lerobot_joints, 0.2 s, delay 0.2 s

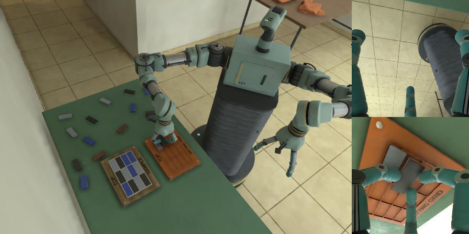R joints 86 62 -92 108 -126 103 54, 454 -346 831, -1 0 -100, -77 64 1, 30, tips 0 -25 132, 18 13 131, -18 13 131. L joints 117 24 -98 79 -108 121 -76, 533 129 1077, 0 0 -100, 0 -100 0, 142, tips 0 82 147, 71 -41 147, -71 -41 147. Torso joints 285. Base. Camera 1123 -160 1830, -64 -13 -76, -29 95 8
{"right_j1.pos": 86.1, "right_j2.pos": 61.9, "right_j3.pos": -92.1, "right_j4.pos": 108.2, "right_j5.pos": -125.6, "right_j6.pos": 102.9, "right_j7.pos": 54.0, "right_grip.pos": 21, "right_thumb_x.pos": 0.0, "right_thumb_y.pos": -25.3, "right_thumb_z.pos": 132.5, "right_index_x.pos": 18.4, "right_index_y.pos": 12.6, "right_index_z.pos": 131.3, "right_middle_x.pos": -18.1, "right_middle_y.pos": 12.6, "right_middle_z.pos": 131.4, "left_j1.pos": 117.5, "left_j2.pos": 24.2, "left_j3.pos": -98.1, "left_j4.pos": 79.4, "left_j5.pos": -107.7, "left_j6.pos": 121.0, "left_j7.pos": -76.4, "left_grip.pos": 100, "left_thumb_x.pos": 0.0, "left_thumb_y.pos": 82.0, "left_thumb_z.pos": 146.6, "left_index_x.pos": 71.1, "left_index_y.pos": -41.0, "left_index_z.pos": 146.5, "left_middle_x.pos": -71.1, "left_middle_y.pos": -41.1, "left_middle_z.pos": 146.5, "t1.pos": 285.2, "forward.pos": 0.0, "left.pos": 0.0, "turn_left.pos": 0.0}

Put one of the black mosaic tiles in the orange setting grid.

{"right_j1.pos": 85.6, "right_j2.pos": 61.8, "right_j3.pos": -92.1, "right_j4.pos": 107.9, "right_j5.pos": -125.7, "right_j6.pos": 102.4, "right_j7.pos": 54.2, "right_grip.pos": 11, "right_thumb_x.pos": 0.0, "right_thumb_y.pos": -21.5, "right_thumb_z.pos": 130.9, "right_index_x.pos": 17.1, "right_index_y.pos": 10.1, "right_index_z.pos": 130.3, "right_middle_x.pos": -16.9, "right_middle_y.pos": 10.1, "right_middle_z.pos": 130.4, "left_j1.pos": 117.5, "left_j2.pos": 24.2, "left_j3.pos": -98.1, "left_j4.pos": 79.4, "left_j5.pos": -107.7, "left_j6.pos": 121.0, "left_j7.pos": -76.4, "left_grip.pos": 100, "left_thumb_x.pos": 0.0, "left_thumb_y.pos": 82.0, "left_thumb_z.pos": 146.6, "left_index_x.pos": 71.1, "left_index_y.pos": -41.1, "left_index_z.pos": 146.5, "left_middle_x.pos": -71.1, "left_middle_y.pos": -41.1, "left_middle_z.pos": 146.5, "t1.pos": 285.2, "forward.pos": 0.0, "left.pos": 0.0, "turn_left.pos": 0.0}
